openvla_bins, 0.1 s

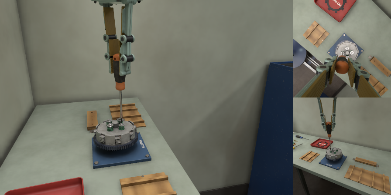R -74 -89 637, 0 95 32, -73 -21 64, 31. Base. Camera 395, 0 -95 -32

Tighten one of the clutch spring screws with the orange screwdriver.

128 128 128 128 96 117 31 128 128 128
